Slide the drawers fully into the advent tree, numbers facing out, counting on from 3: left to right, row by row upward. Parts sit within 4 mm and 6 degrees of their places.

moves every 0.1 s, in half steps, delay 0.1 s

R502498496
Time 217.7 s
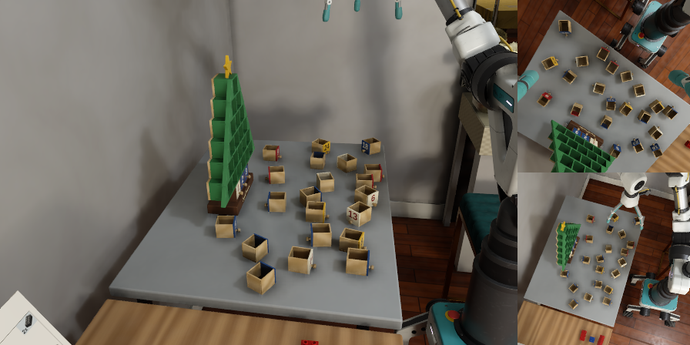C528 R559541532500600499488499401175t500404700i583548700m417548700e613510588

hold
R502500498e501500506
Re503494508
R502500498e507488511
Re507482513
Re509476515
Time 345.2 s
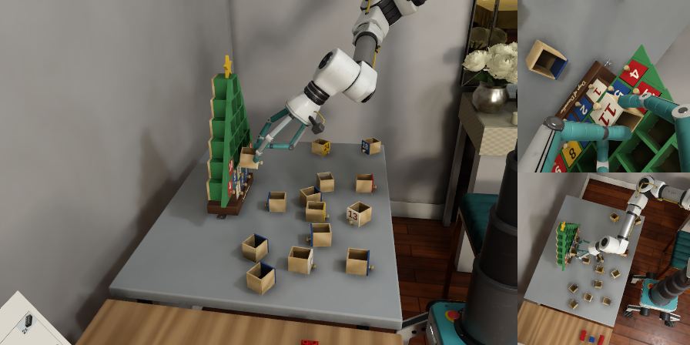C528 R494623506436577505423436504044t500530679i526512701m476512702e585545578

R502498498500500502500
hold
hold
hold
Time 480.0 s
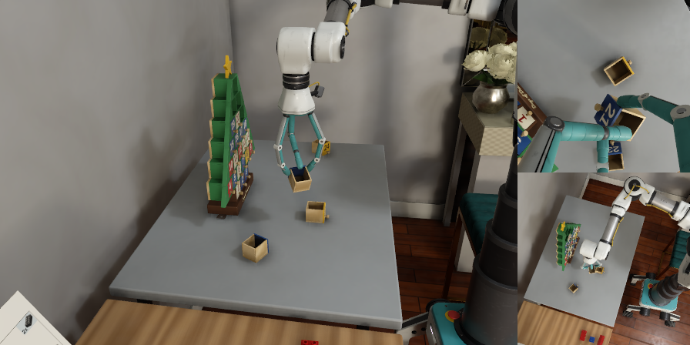C528 R515621490498600501516501401044t500530679i525512701m475513701e565528562

R494446568493590529500
R494450568489590529500
R490450567485590531500
R489454569481590530500
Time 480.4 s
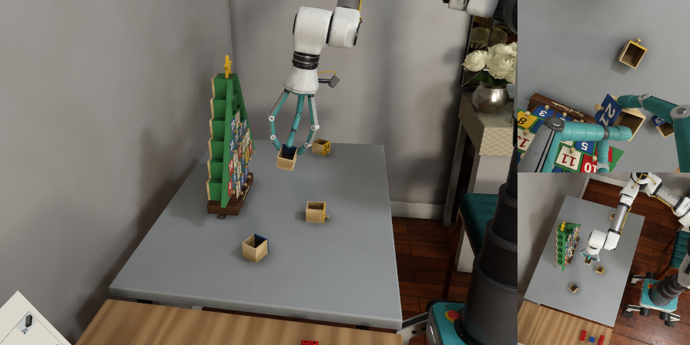C528 R513612501481598502465495406044t500530679i525512701m475513701e572522575

R487454571477588532500
R485456571473586532500e557506574
R481460573469586531500e558512570
R477464572467584531500
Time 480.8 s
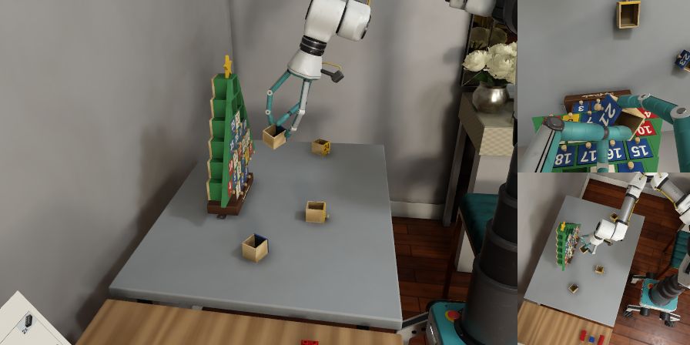C528 R509605513465594503427475436044t500530679i525512701m475513701e581522587

R473470572463584533500
R468476567461580532500
R467486555463568529500
R470496539470554523500
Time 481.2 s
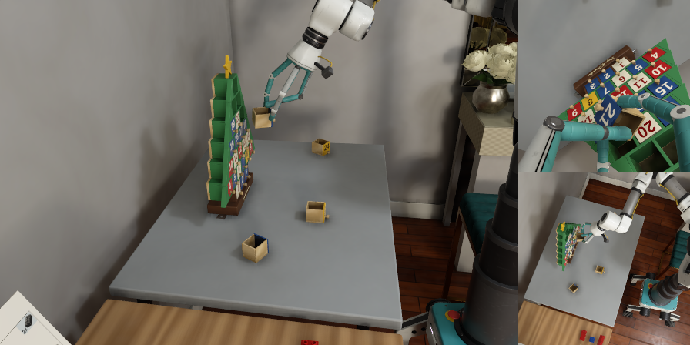C528 R503600526450587504414452483044t500530679i525512701m475513701e590526597

R480500520481534514500
hold
hold
R500496498500502502500
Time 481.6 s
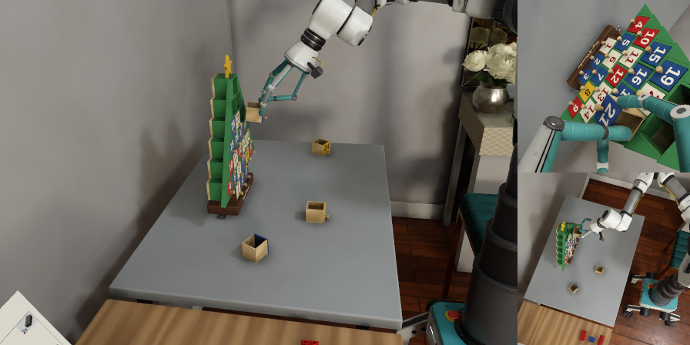C528 R499600530444583504417444505044t500530679i525512701m475513701e593531600

R502498498
hold
hold
R496504504498502502500e506498505
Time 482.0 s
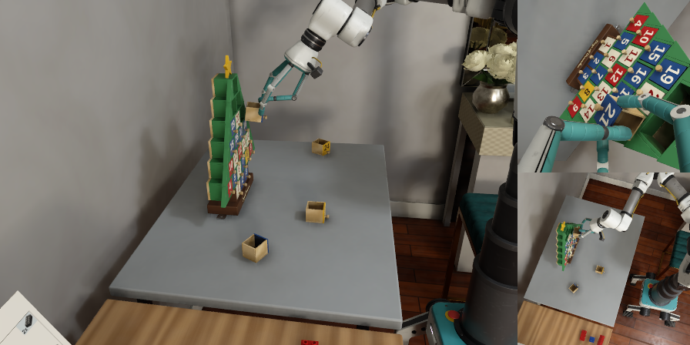C528 R499600530444583505417444505044t500530679i525512701m475513701e593531600

R489510509496504502500e507506507
R487512513e507508507
R491514509496502500500e507508507
R495508508e507506507
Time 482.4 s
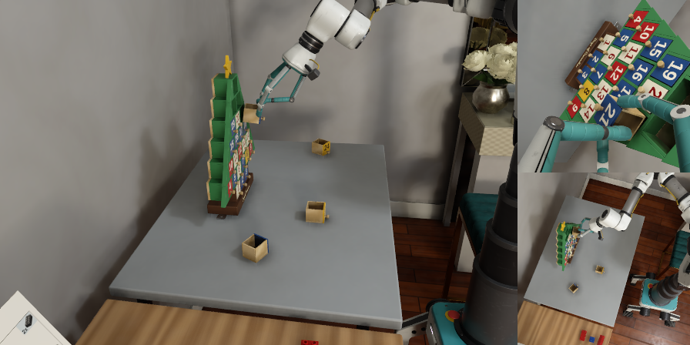C528 R497602532444582504418443508044t500530679i525512701m475513701e593532600

R498504504
R494498501500504496500
R486492497499508492500
R475486492498516484500
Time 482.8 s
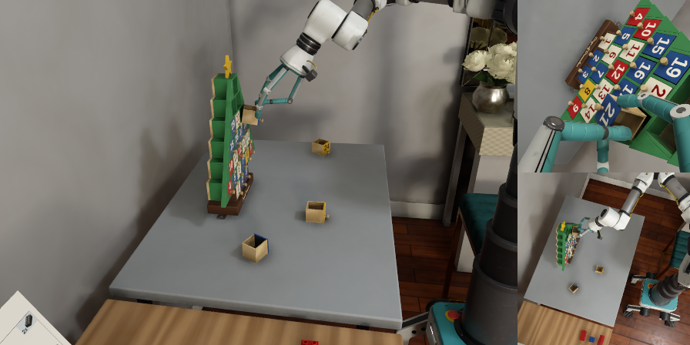C528 R496603532445583504417445509044t500530679i525511701m475513701e593532601

R467482489496520478500
R463480490496520480500
R465484493498514484500
R476490496499508490500
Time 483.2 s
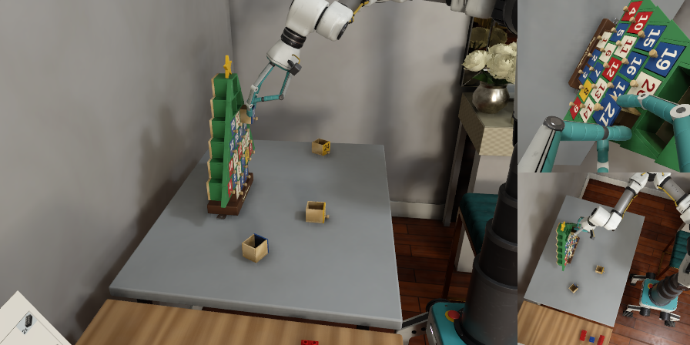C528 R491601531456589507413455520044t500530679i525511701m475513701e585528593

R490492497498504496500
R498496498
hold
hold
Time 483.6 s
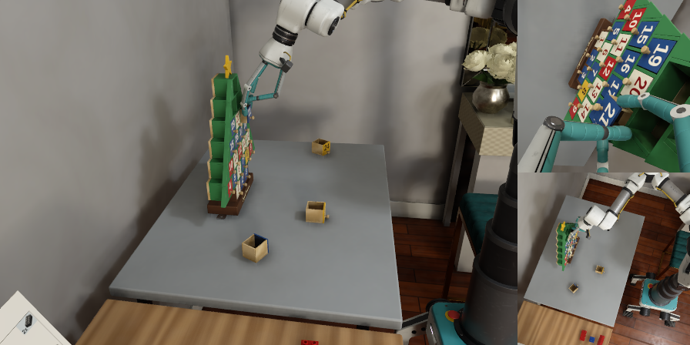C528 R489600531458590507412457522044t500530679i525511701m475513701e584528591

Ri508505500m492505500
hold
Ri509505500m491505500
Ri505504499m495503499
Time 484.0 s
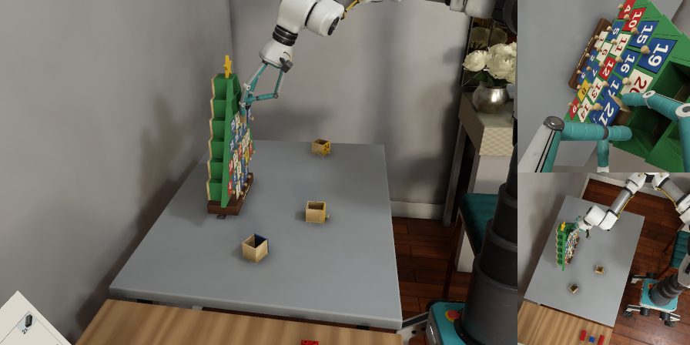C528 R489600531458590507412457522055t500530679i532515701m468517701e584528591

Ri501502499m499501499
Ri499501499m501500499
Ri498501499m502500499
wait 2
R527502494505488507500
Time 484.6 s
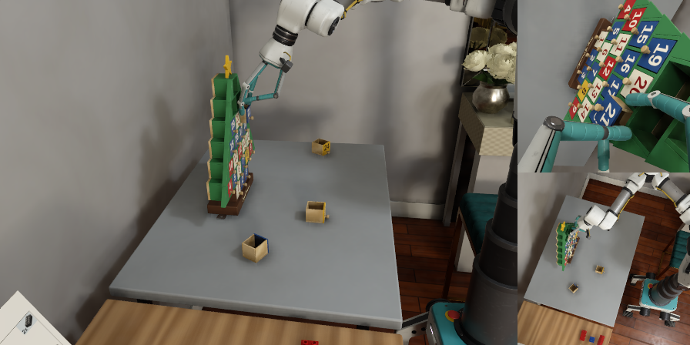C528 R489600532458590507412457522057t500530679i533519700m467519700e584528591

R551506491509474515500
R558508479508462521500e549520551
R547506468504460524500
R522506462502464522500
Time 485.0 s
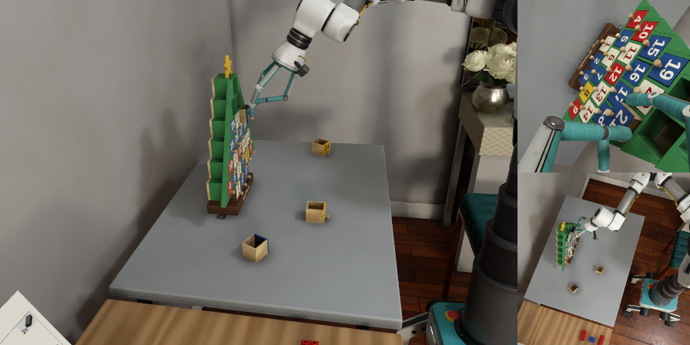C528 R495601530450586504414449507057t500530679i532519700m467519700e588530596

R502508462500472518500
R484504474
R473502487499492506500
R468498499e493496493
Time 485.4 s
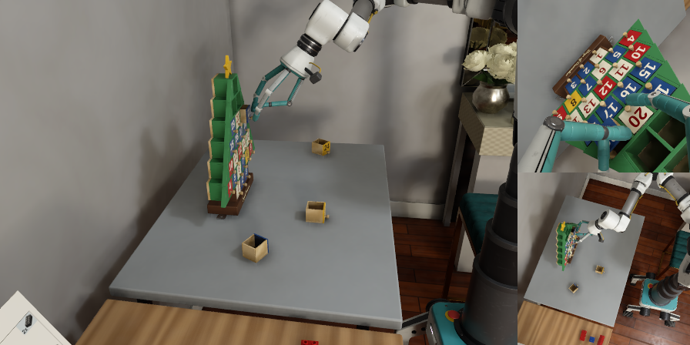C528 R495602524442581496419442495057t500530679i533519700m467519700e592533599

R466496503
R474496502
R482498502
hold
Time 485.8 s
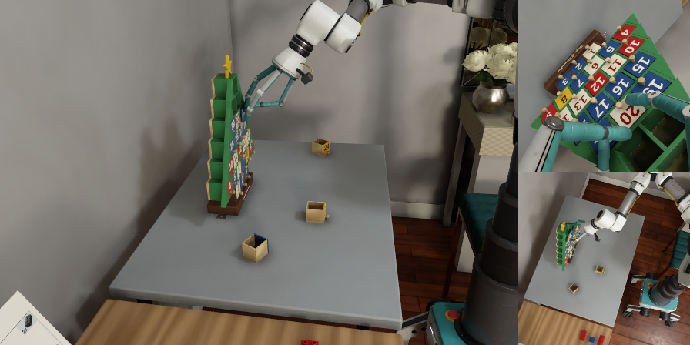C528 R489602525441581496419441494057t500530679i533519700m467519700e590532598

hold
Rm498502500
Rm497504500
Rm496505501
Rm495507501
R513500493m495508501
R534502483500504498500m494509501
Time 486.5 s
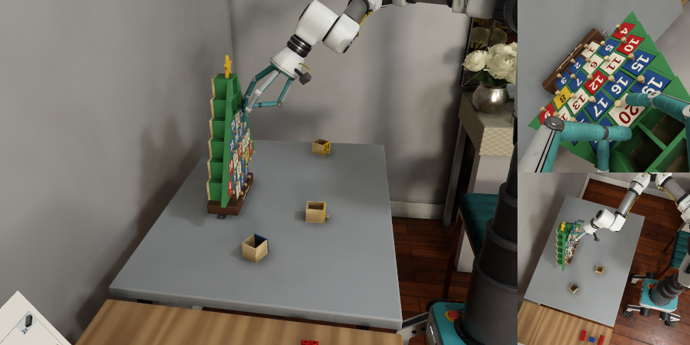C528 R489602525441581496419441495057t500530679i533519700m468518699e590533598

R561514466500508496500m495507501
R590532444501512494500m500499500e491518493
R605550428499514494500m504494500e480526482
R608566418499516494500m504494499e469536471
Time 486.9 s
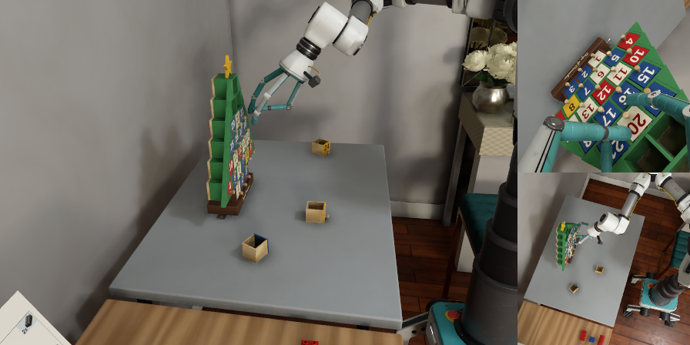C528 R497605521442582498418442498062t500530679i532519700m463526700e589534597

R607574414499516494500m503496499e460542460
R601580413501516494500
R597586413501516494500
R592590414501516494500
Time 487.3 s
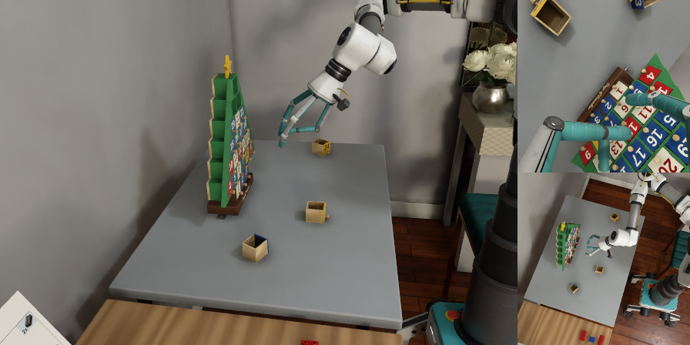C528 R514617508445584503417445505058t500530679i533519700m467519699e582540591

R590598416499516494500e453576423
R584602420499516494500
R571600430501516494500
R551588447500514496500
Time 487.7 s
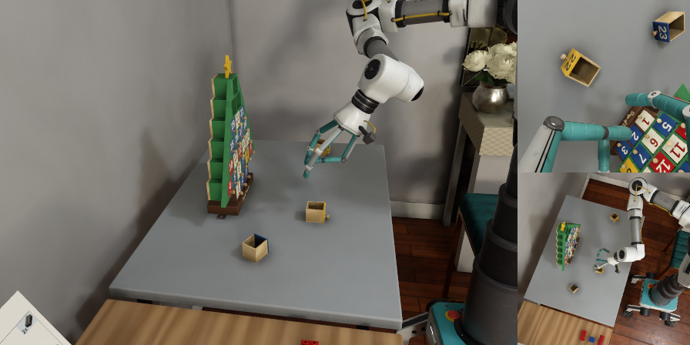C528 R529633495449585507416448513058t500530679i532519700m467519699e574553578

R533566467
R516536483
hold
hold
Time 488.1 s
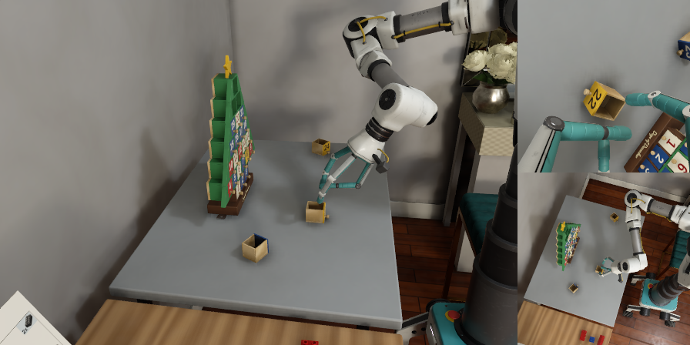C528 R536646488451586511416449518058t500530679i533519700m467519699e571564569

R502500498
hold
R502502498e500494502
R502522498e502506498
R500544498e505518494
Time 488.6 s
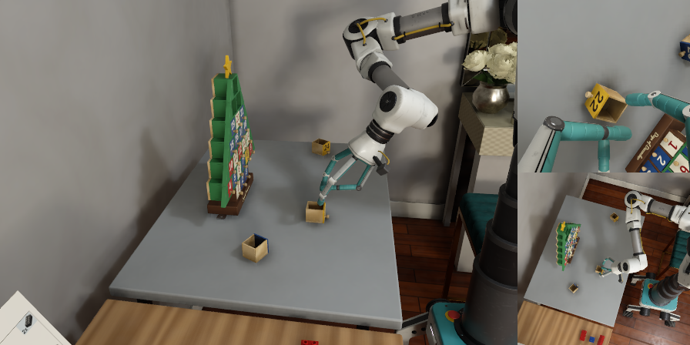C528 R536646488451586511416450519058t500530679i533519700m467519699e571564568

R502554498
R500546498500500500500
R502530498
hold
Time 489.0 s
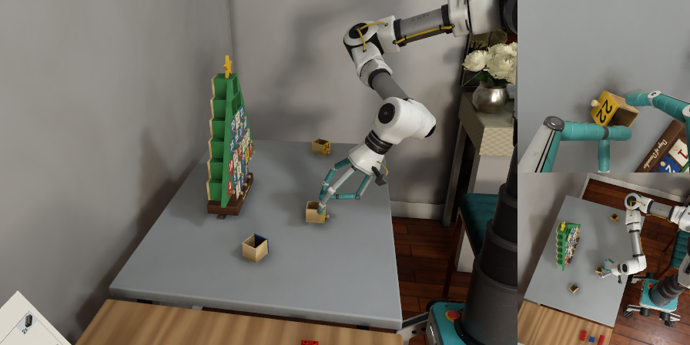C528 R536654488451586511416450519058t500530679i533519700m467519699e572567567

hold
R502500498
hold
hold
Ri493496501m506496501
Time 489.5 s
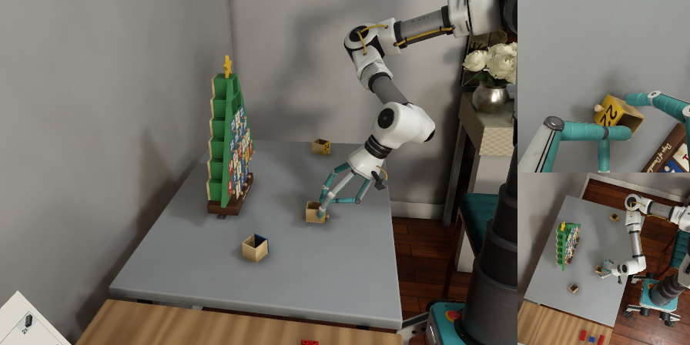C528 R536656488451586511416450519058t500530679i532519700m467519699e572568567

hold
Ri493496500m506496501
Ri492495500m507496500
Ri492495500m508496500
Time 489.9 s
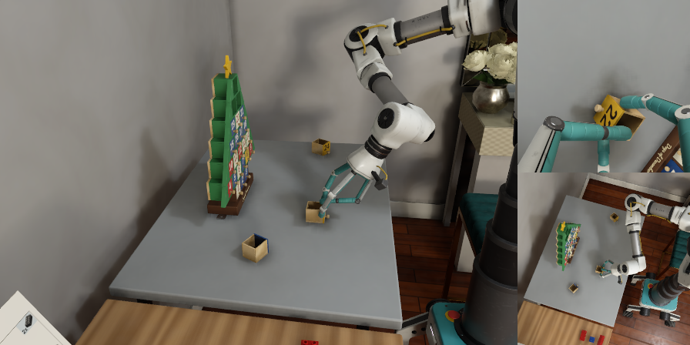C528 R536656488451586511416450519047t500530679i525515700m473515701e572568567

Ri491496499m509496499
hold
Ri492498499
Rm508498499
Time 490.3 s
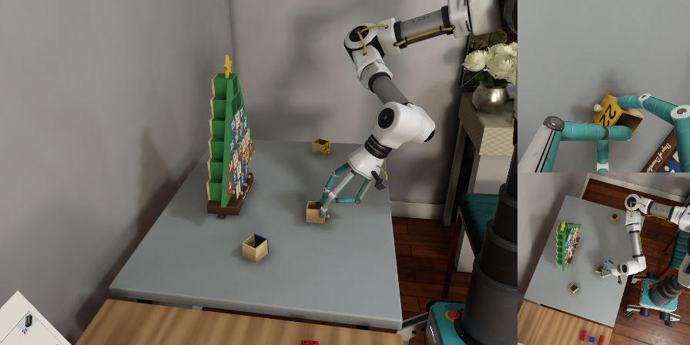C528 R536656488451586511416450519045t500530679i524512701m474514701e572568567

hold
hold
R502478498
R500456498
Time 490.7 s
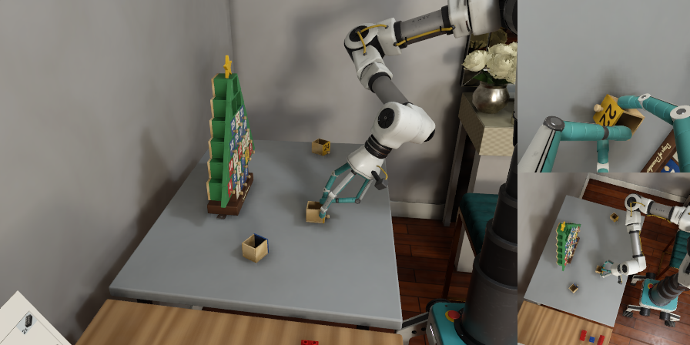C528 R536655488451586511416450519045t500530679i524513702m474514701e572568567

R496432500e493460511
R491416505502498504500e492448517
R479394514501496506500e497432532
R464372525503492508500e504420545
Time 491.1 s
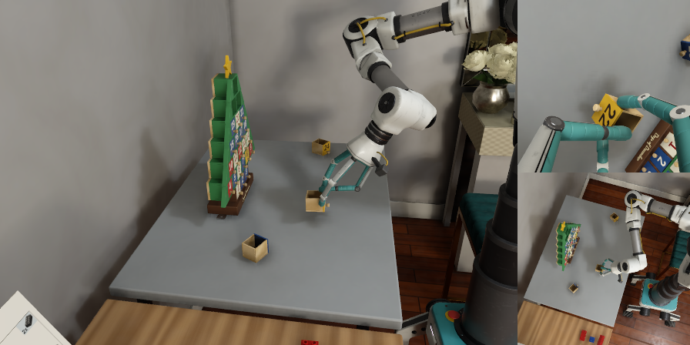C528 R535645488450586511416449518045t500530679i524512702m474513701e571563569

R451360534503492508500e511408555
R442356539503492510500e517404556
R434358542501492510500e525410555
R427362545503492510500e531414557
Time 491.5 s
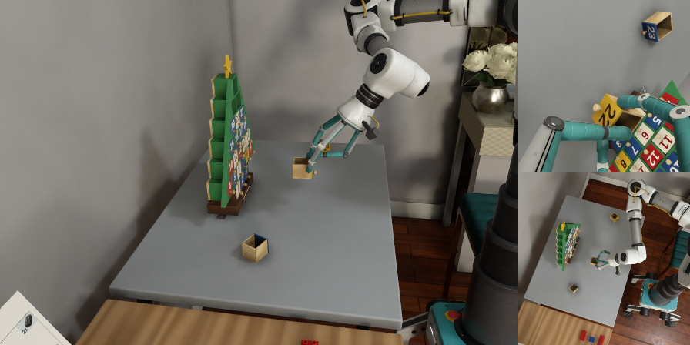C528 R526622494445583509418445514044t500530679i524512702m474513701e572549576

R421366549503492510500e535420554
R415372552503492510500e537424550
R406382555503490512500
R402396557503490512500
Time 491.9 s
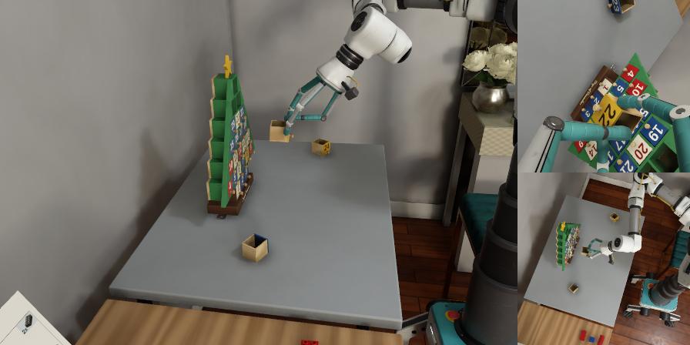C528 R510598504440579507421439508044t500530679i524512702m474513701e579533586

R407426551503492510500
R422456543501494508500
R449480525
R475490512
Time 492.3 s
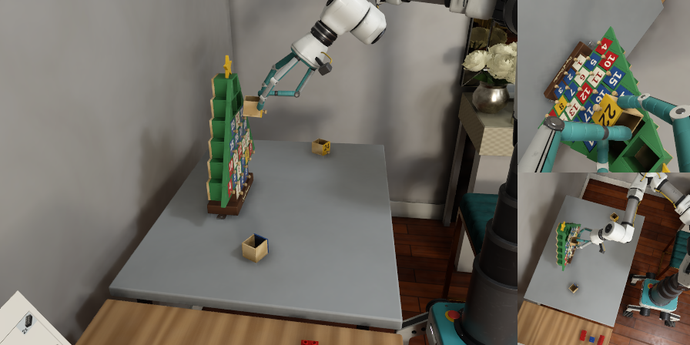C528 R497589511436577505423436505044t500530679i524512702m474513701e582530589

hold
hold
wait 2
R496508504500502502500e504502504
R489516509498502504500
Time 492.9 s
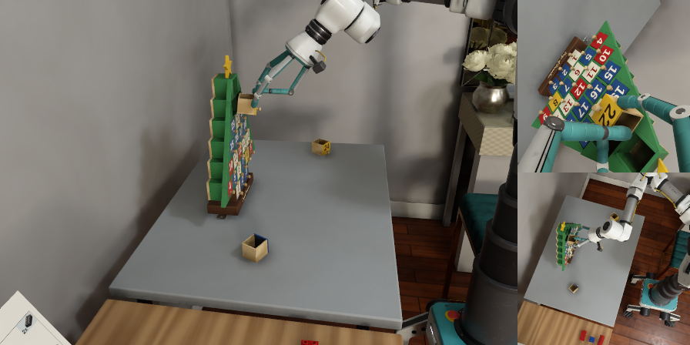C528 R495588512435576505424435504044t500530679i524512702m474513701e582530590

R489518511
R491514509
R495510508
R497506506
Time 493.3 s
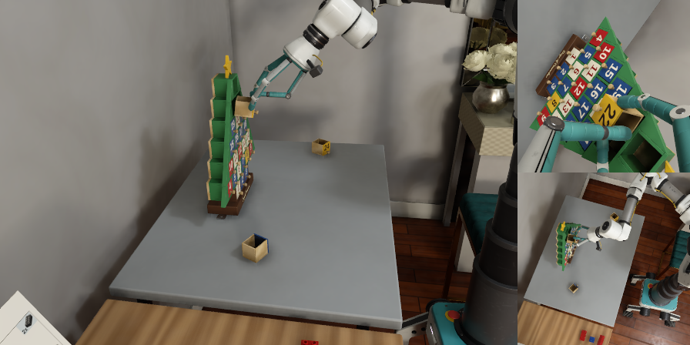C528 R493591514434575504425434506044t500530679i524512702m474513701e583531591

R494498501498504498500
R486492497499508492500
R477484492498516484500
R469480487496520478500
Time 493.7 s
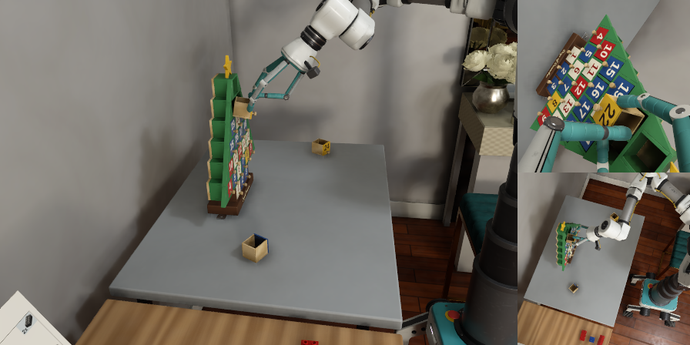C528 R492592515435576505424435508044t500530679i525511702m475513701e583532590

R463482488496520480500
R463486492496516484500
R472490497
R486492499
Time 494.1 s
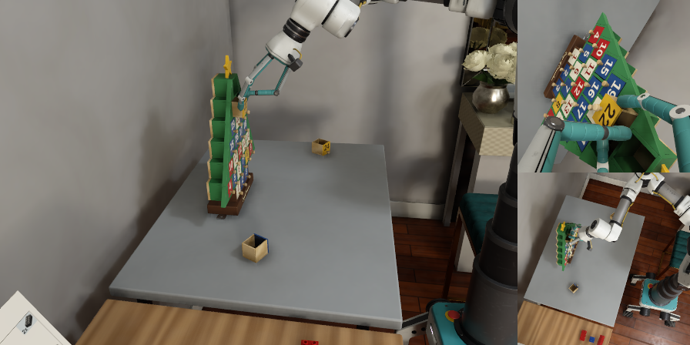C528 R486590514446584510418445518044t500530679i525511702m474513701e576528582

hold
R500496498500500500500
hold
R502498496
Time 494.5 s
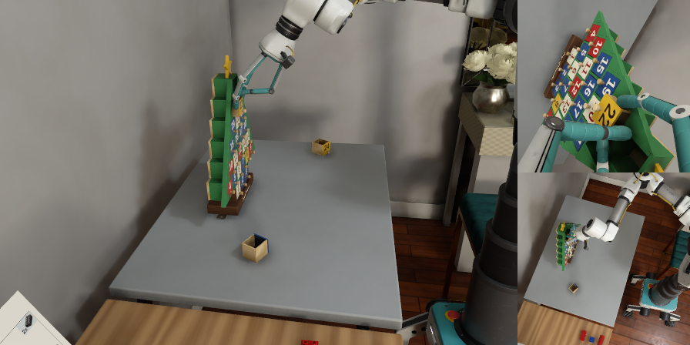C528 R485589514447584510418446519044t500530679i525511702m474513701e576527581

Ri508505500m492505500
hold
Ri509504500m491505500
Ri505504499m497502499
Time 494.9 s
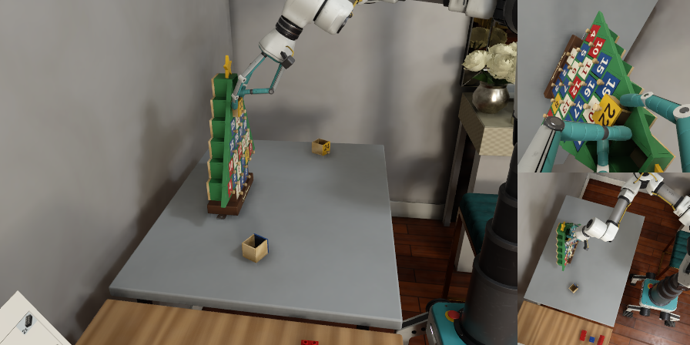C528 R485589514447584510418446519053t500530679i530515702m469517701e576528581

Ri501503499m500501499
Ri499502499m502500499
Ri499500499m501500499
hold
Ri500500499
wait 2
R527502494504488502500e514498517
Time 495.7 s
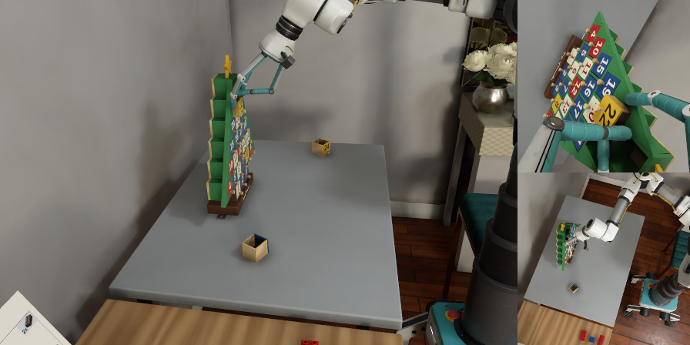C528 R485589514447584510418446519057t500530679i533518700m467518700e576528581

R547504490506476505500e527498535
R554504481505466507500
R543502474503462508500
R519502466501466506500
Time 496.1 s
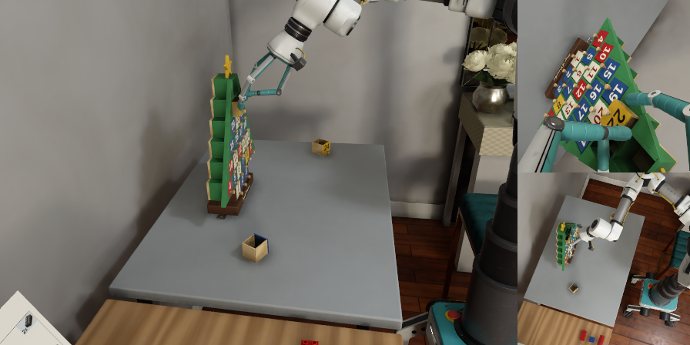C528 R490590512445583506418444509057t500530679i533518699m467518700e579527585

R499504466500472504500
R484502474
R475500486500492502500
R470498497
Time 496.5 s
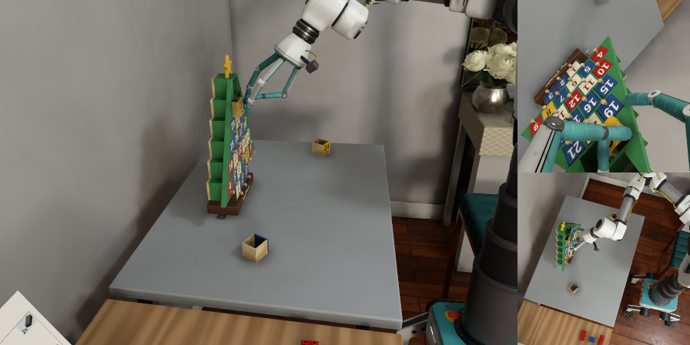C528 R491591507442581497419442495057t500530679i533518699m467518700e580529587

R472498503
R476496504
R484496500
R492498499
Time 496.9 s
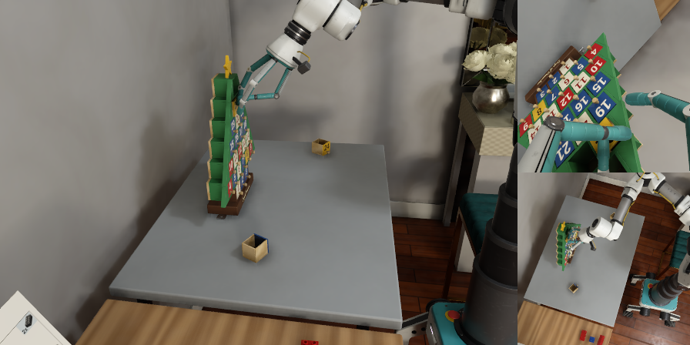C528 R486591507442581496419441494057t500530679i533518699m467518700e579529586

R498498498m500501500
Rm499503500
Rm499504500
Rm498506500
Rm497507501
R509502491500494498500m496508501
